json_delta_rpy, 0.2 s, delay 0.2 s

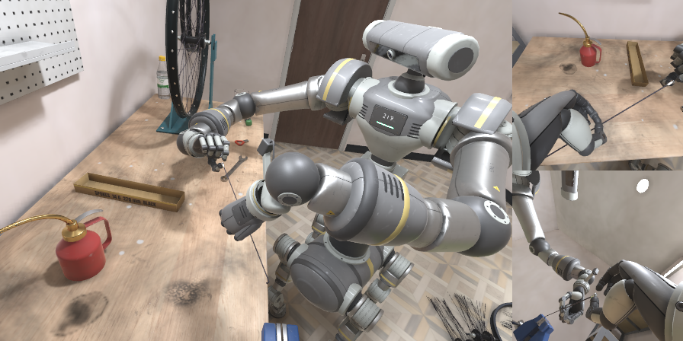R 603 -177 1088, 36 90 -25, -13 32 94, 5, tips 15 27 91, 15 52 92, 5 36 62, -8 34 55, -18 33 50. L 645 -54 1045, -59 -32 -74, -79 42 45, 0, tips 15 -33 91, 16 -43 91, 6 -37 57, -8 -34 51, -18 -34 47. Camera 938 215 1413, -64 -55 -54, -71 69 13

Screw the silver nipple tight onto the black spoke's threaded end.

{"right": {"position": {"x": -1.6, "y": 0.4, "z": -0.5}, "rotation": {"roll": -10.2, "pitch": -20.7, "yaw": 8.3}}}
